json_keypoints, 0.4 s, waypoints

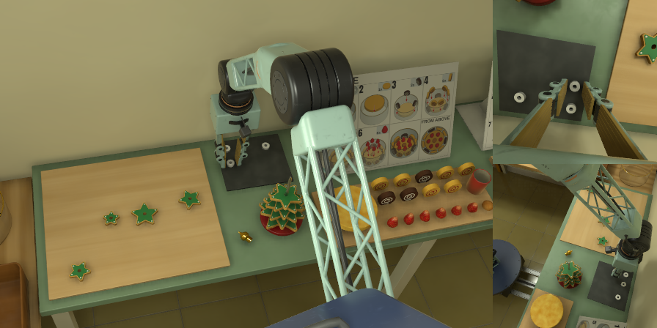R 923 56 34, 0 0 -100, 0 100 0, 35. Base. Camera -92 374 1424, 57 -21 -80, -24 -97 8
{"arm": {"points": [923.3, 55.5, 153.9, 923.4, 28.1, 33.8, 923.2, 83.0, 33.9]}, "base": [0.0, 0.0, 0.000]}

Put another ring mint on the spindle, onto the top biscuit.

{"arm": {"points": [922.6, 55.2, 151.2, 923.2, 35.9, 31.1, 923.1, 74.9, 31.2]}, "base": [-0.2, 0.0, 0.000]}
